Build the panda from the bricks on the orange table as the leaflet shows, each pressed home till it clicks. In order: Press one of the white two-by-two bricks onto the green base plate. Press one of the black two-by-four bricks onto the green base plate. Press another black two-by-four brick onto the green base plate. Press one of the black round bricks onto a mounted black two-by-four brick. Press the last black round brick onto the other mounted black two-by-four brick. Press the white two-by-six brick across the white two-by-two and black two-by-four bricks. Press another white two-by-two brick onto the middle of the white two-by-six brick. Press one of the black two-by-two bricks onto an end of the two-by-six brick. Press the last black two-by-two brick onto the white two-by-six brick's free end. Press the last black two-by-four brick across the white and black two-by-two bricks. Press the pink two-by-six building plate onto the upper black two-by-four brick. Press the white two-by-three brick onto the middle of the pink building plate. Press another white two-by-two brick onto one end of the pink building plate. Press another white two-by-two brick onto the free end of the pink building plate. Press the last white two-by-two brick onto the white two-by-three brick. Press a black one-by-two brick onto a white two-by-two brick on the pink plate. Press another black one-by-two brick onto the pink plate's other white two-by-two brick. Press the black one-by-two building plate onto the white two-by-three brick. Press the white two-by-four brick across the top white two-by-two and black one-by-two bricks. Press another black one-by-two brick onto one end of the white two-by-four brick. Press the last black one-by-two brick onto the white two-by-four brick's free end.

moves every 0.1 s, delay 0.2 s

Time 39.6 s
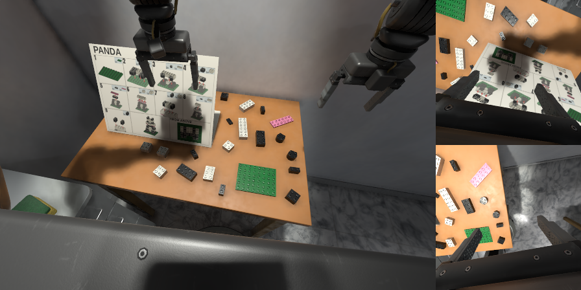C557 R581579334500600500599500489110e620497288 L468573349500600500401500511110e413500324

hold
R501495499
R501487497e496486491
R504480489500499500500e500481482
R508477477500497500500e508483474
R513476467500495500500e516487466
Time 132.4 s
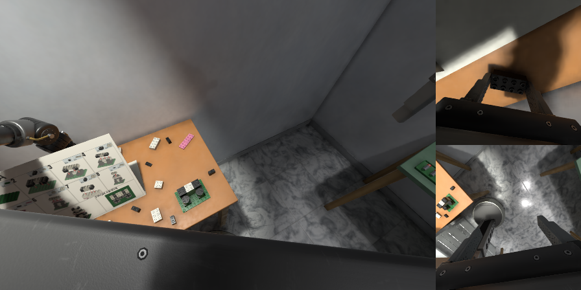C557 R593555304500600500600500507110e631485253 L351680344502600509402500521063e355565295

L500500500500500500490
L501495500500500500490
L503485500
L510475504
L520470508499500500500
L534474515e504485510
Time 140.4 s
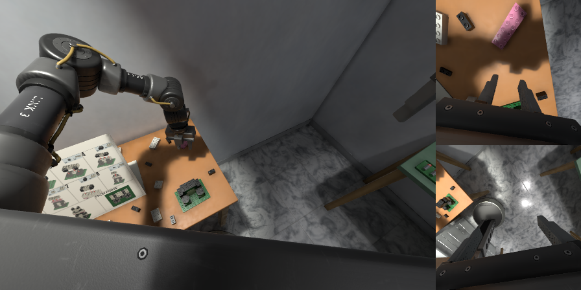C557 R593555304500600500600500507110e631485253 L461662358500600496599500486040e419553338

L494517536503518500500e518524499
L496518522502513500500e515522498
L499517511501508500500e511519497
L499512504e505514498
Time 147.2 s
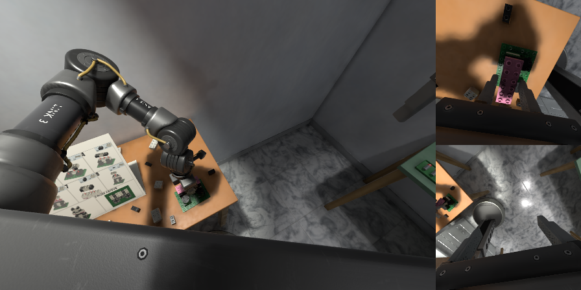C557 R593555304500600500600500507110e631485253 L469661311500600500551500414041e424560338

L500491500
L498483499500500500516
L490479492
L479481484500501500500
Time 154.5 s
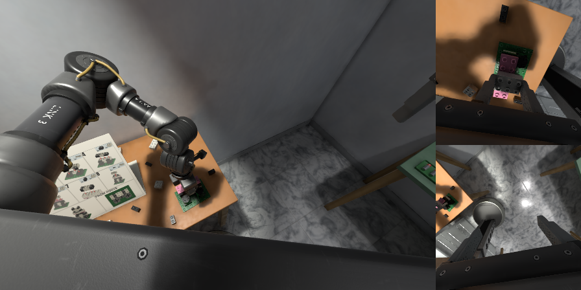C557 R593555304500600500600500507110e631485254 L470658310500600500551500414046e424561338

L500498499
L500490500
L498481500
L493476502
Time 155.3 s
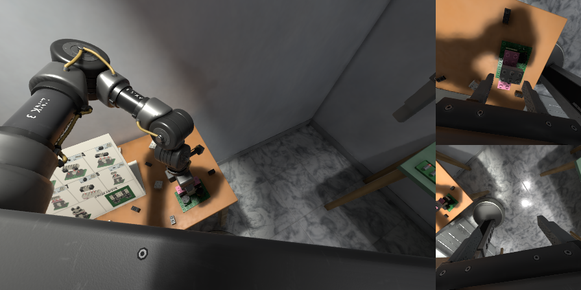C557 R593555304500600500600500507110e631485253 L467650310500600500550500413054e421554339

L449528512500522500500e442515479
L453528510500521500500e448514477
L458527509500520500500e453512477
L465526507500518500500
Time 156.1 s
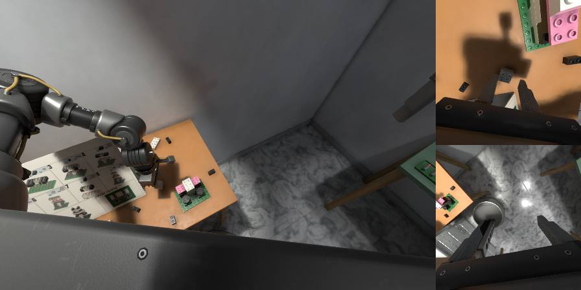C557 R593555304500600500600500507110e631485254 L435668318500600500502500400040e385563325

L500504500
hold
hold
hold
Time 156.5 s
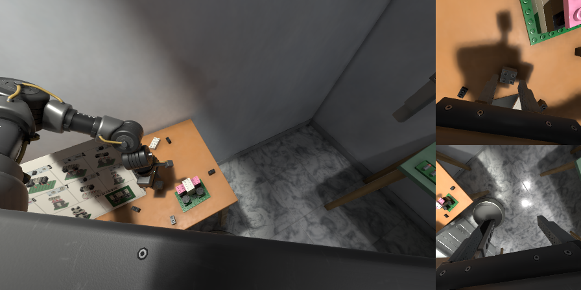C557 R593555304500600500600500507110e631485253 L433673318500600499495499400040e384566323

L500507500501501499500
L501514500
L500518500
L500515500
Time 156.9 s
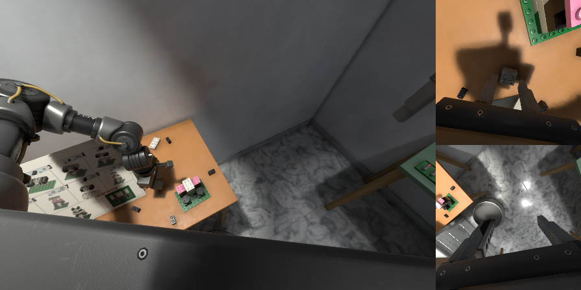C557 R593555304500600500600500507110e631485253 L433675318500600500495500400040e384567323

L500511500
L500506500
L500503500
hold
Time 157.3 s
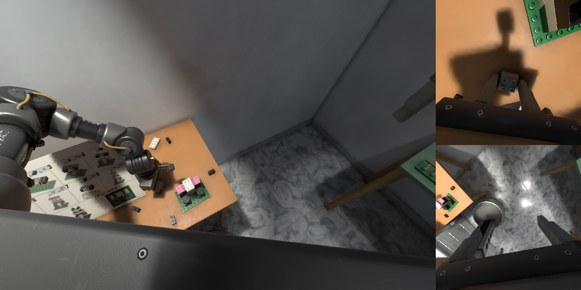C557 R593555304500600500600500507110e631485253 L433680318500600500495500400040e384571322

hold
hold
L500500500500500500460
hold
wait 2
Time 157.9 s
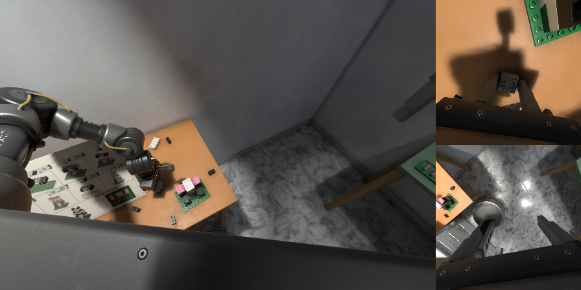C557 R593555304500600500600500507110e631485253 L433681318501600500495500400040e384572322

L500495500
L501486500
L504475500499498500500
L509466499499494500500e505477509
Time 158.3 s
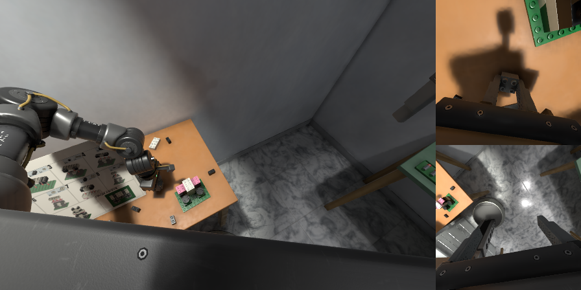C557 R593555304500600500600500507110e631485253 L433680318500600500495500400030e384572322

L518461499499490501500e514475515
L528460498500486501500e525475520
L536462498500485501500e535477523
L543465498500484500500e544479523
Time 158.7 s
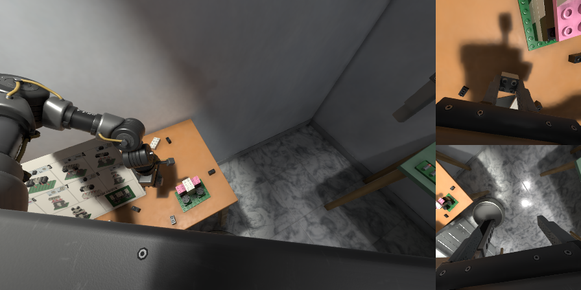C557 R593555304500600500600500507110e631485253 L437668318501600500502500400030e386564325

L546468498500484500500e549480522
L547471497500484500500e552478520
L547474497500484500500e552482516
L545478497499485500500e550484511
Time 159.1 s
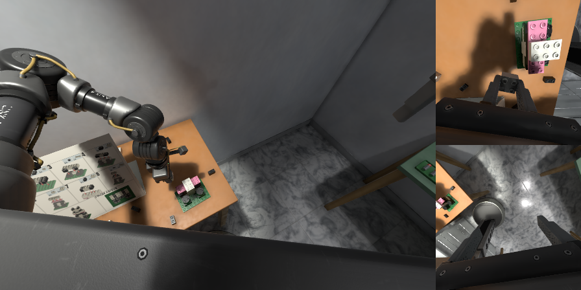C557 R593555304500600500600500507110e631485253 L452654317500600500523500403030e401555334

L541488497499486500500
L533501498500488500500
L523511499500491500500
L511516500500494500500
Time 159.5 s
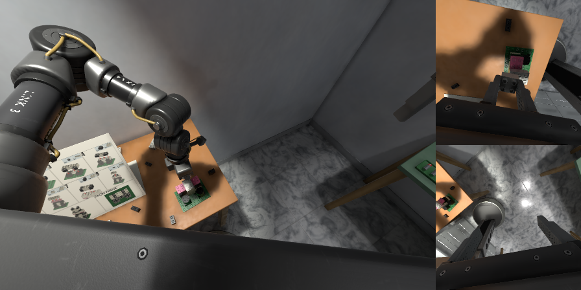C557 R593554304500600500600500507110e631485253 L470645316500600500542500409030e421548339

L503514500500497500500
L500508500
hold
hold
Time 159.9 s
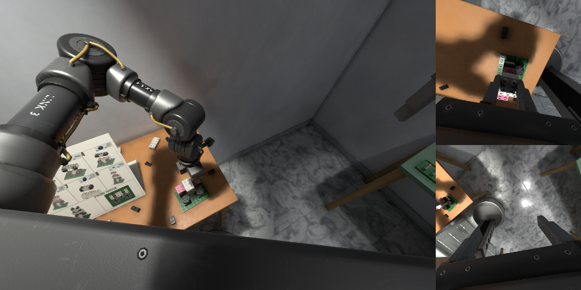C557 R593554304500600500600500507110e631485253 L476650316500600500551500414030e428553339

hold
L500507500500499500500
L500515500
L499517500
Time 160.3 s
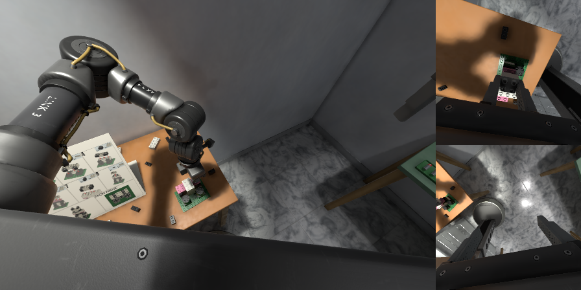C557 R593554304500600500600500507110e631485253 L476651316500600500551500414030e428554339

L498513499
L498508498
hold
L499501499
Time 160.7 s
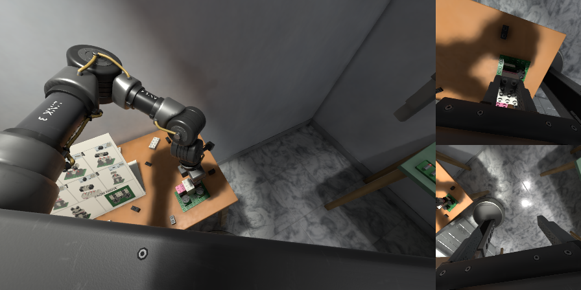C557 R593554304500600500600500507110e631485253 L476656316500600500552500414030e428558339

L499500501
L499501500
L499502499
L500506498
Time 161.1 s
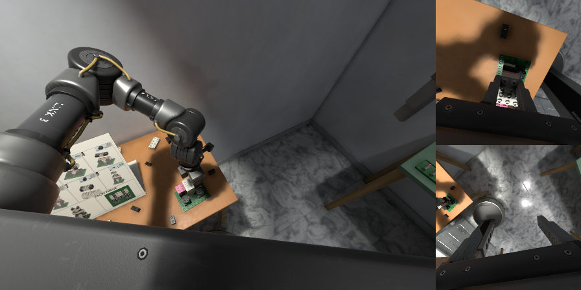C557 R593554304500600500600500507110e631485253 L476657316500600500551500414030e427559339

L499510499
L499511499
hold
hold
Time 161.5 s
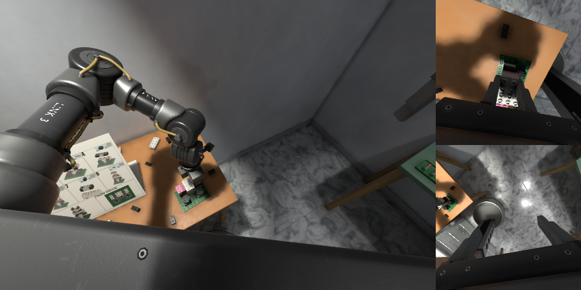C557 R593554304500600500600500507110e631485254 L476657316499600500551500414030e428559339

hold
L499506499
L499501499
L500499499
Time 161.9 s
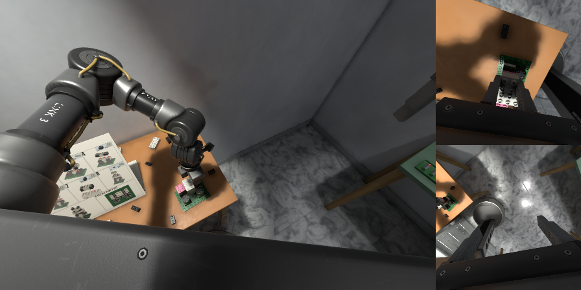C557 R593554304500600500600500507110e631485254 L476657316500600500551500414030e427559339

L500498499
hold
hold
L500499500
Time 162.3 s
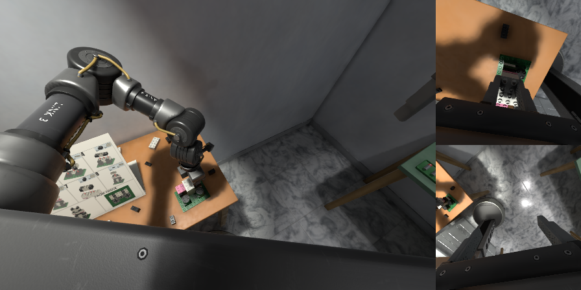C557 R593554304500600500600500507110e631484253 L476656315500600500552500414030e427559338

hold
hold
L500502500
L500503500
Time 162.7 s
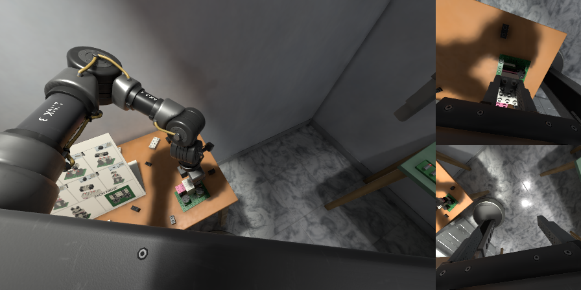C557 R593554304500600500600500507110e631485253 L476656316500600500552500414030e427559339

L499503500
hold
L499501499
L500501498
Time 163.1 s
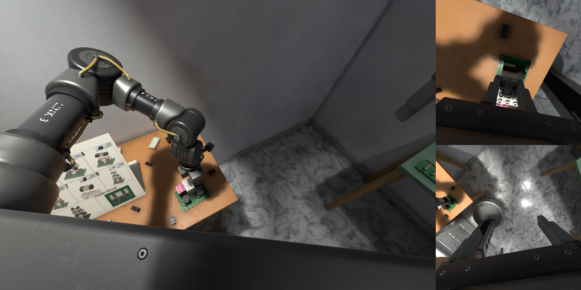C557 R593554304500600500600500507110e631485253 L476657316500600500551500414030e427559339

L500501500
L499500502
L499500501
L500500499
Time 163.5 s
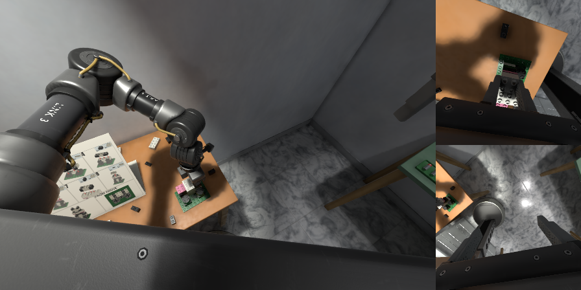C557 R593554304500600500600500507110e631485253 L476657315500600500551500414030e428560339

L501500498
L502500499
L500500501
L498501502
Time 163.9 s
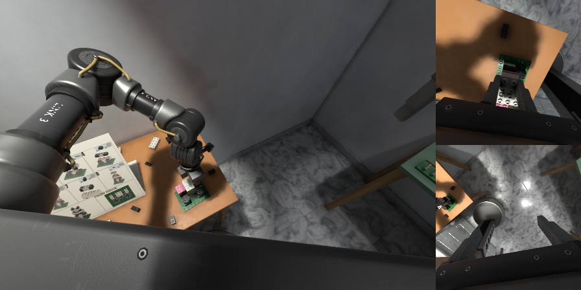C557 R593554304500600500600500507110e631485253 L476657315500600500552500414030e427560339

L498505501
L499509499
L500510499
L500507499500500500500
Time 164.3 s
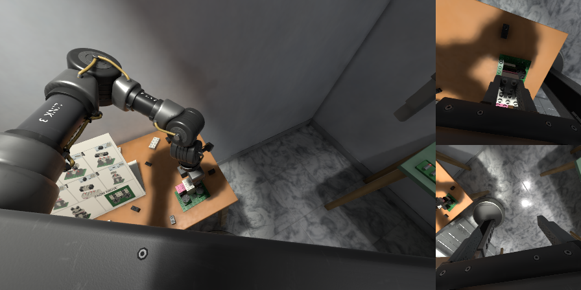C557 R593554304500600500600500507110e631485253 L476657316500600500552500414030e427560339

hold
hold
L500503499
L499501499500500500510
L500500499
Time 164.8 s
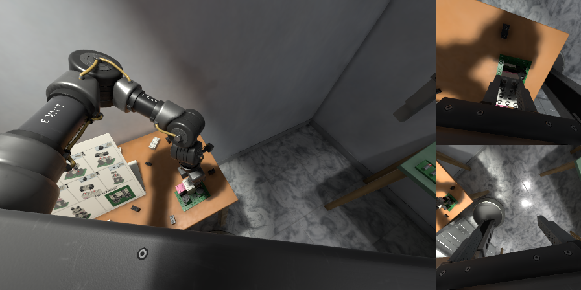C557 R593554304500600500600500507110e631485254 L476658316500600500552500414030e427560339

hold
hold
L500498500
L499489500
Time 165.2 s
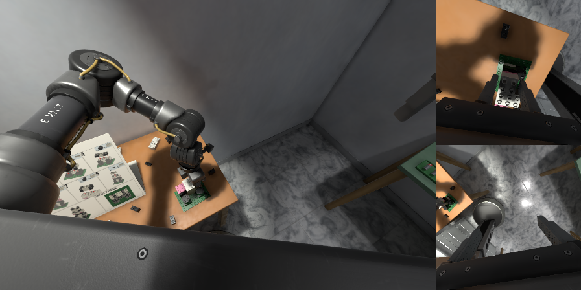C557 R593554304500600500600500507110e631485253 L476658315500600500552500414040e427560338

L498479500
L494472497e494473503
L486472493
L470485486499502500500
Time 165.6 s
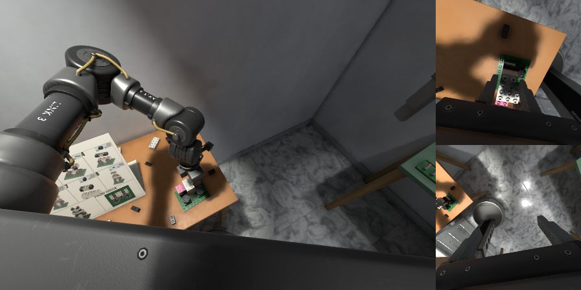C557 R593554304500600500600500507110e631485253 L475654316500600501552500414040e427557339

L455502479499503500500
L446512475500503500500
L444514475500503500500
L444514475500504500500
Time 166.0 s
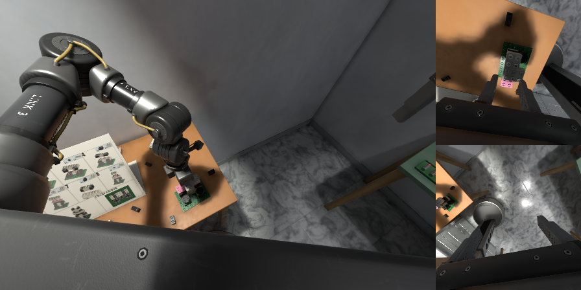C557 R593555304500600500600500507110e631485254 L465648311500600500550500413040e417553338

L445514474500504500500e442516476
L446513474500504500500
L446513474500504500500
L445513475500504500500
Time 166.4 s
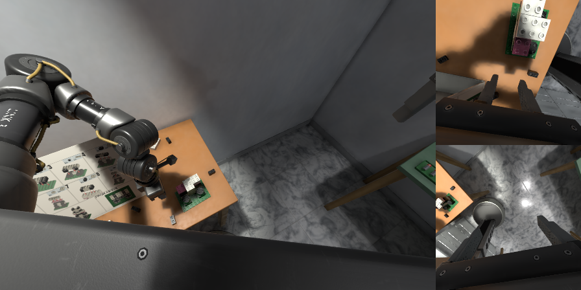C557 R593555304500600500600500507110e631485253 L443654301501600500546500411040e396560331

L444514475500503500500
L444514475500503500500
L446515475500503500500
L448515476500504500500
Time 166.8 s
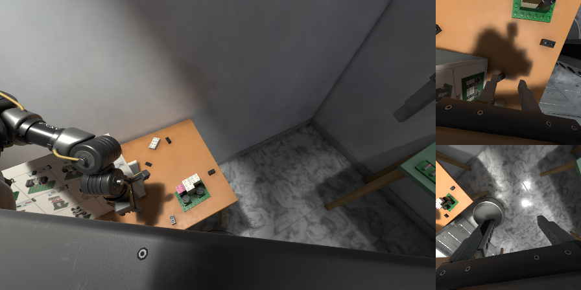C557 R593555304500600500600500507110e631485253 L419659290501600500541500409040e361565303

L452516477500504500500
L458517481500504500500
L465517485
L477517490500502500500
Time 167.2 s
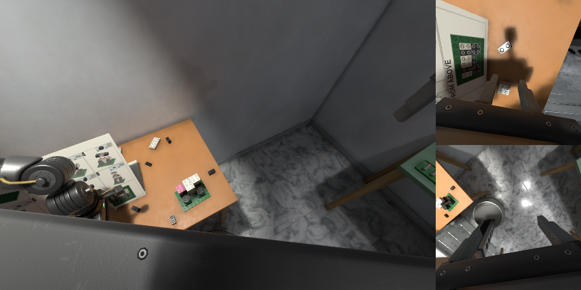C557 R593555304500600500600500507110e631485254 L401665282500600500537500407040e347562280

L487516494
L496511498
hold
hold
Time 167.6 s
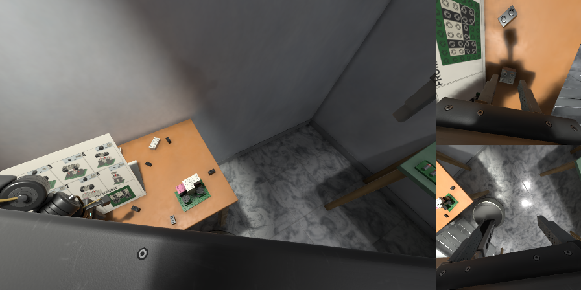C557 R593555304500600500600500507110e631485254 L391672277500600500534500406040e343560269

hold
L500507500
L500513500501501500500
L500517500
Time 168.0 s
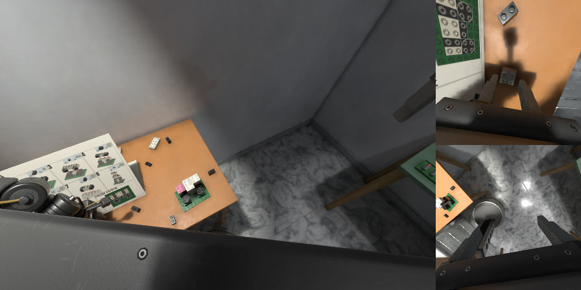C557 R593555304500600500600500507110e631485254 L391674277500600500534500406040e343561270

L500515500
L500511499
L500506499
hold
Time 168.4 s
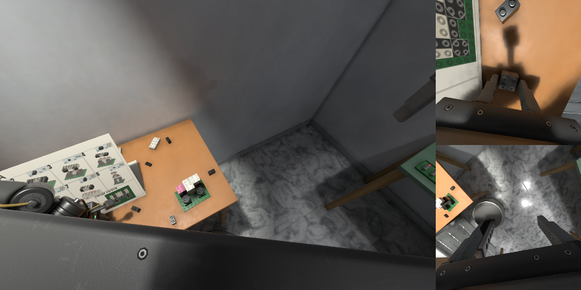C557 R593555304500600500600500507110e631485253 L391679277500600500533500406040e344564272

L500501500
hold
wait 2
L500499500500500500460
hold
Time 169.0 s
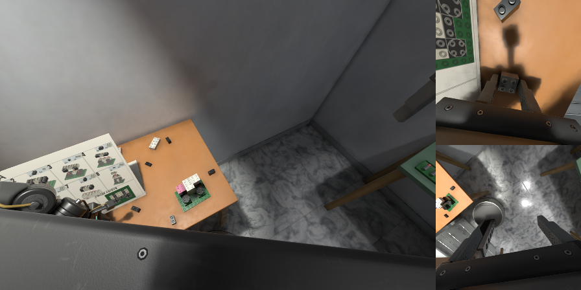C557 R593555304500600500600500507110e631485253 L391681277500600501533500406040e345565272

hold
hold
L502496501
L506488502
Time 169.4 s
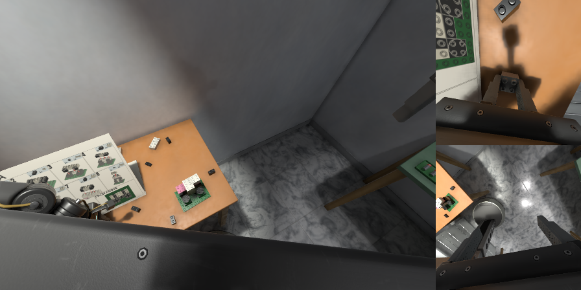C557 R593555304500600500600500507110e631485253 L390680277500600501533500406030e344565272

L516482506499499500500
L529480512499498500500
L542480519500496500500
L549480521500496501500
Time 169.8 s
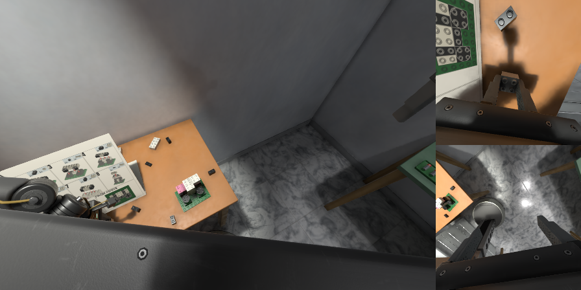C557 R593555304500600500600500507110e631485254 L395675279501600500534500406030e345564273

L552480523500496501500e543514573
L553479523500496501500e554509580
L553478523499495500500e563500577
L553478522499495501500
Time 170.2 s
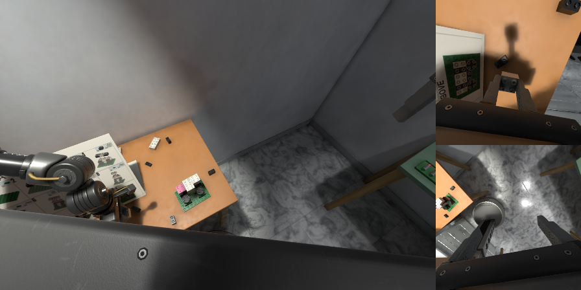C557 R593555304500600500600500507110e631485253 L414668287501600500539500408030e355569293

L552479522500496501500
L553480522500496500500
L552480522500495500500
L549481520500495500500
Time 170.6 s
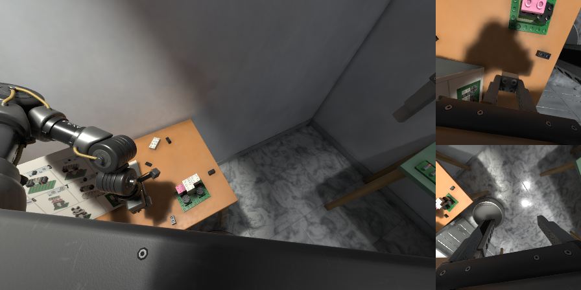C557 R593555304500600500600500507110e631485253 L434659295500600500544500410030e381568321

L545483519500496500500
L540486516500497500500e544481517
L532491513500497500500
L522498509
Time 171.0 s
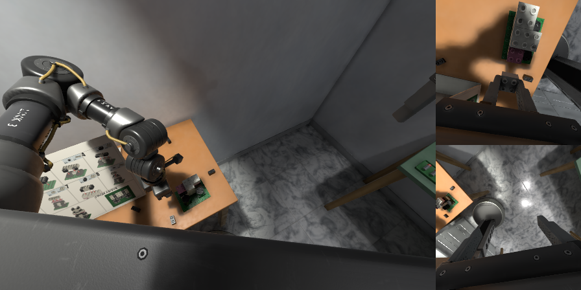C557 R593555304500600500600500507110e631485253 L455651304500600500550500413030e409559336

L513502505
L505502502
L501501501
hold
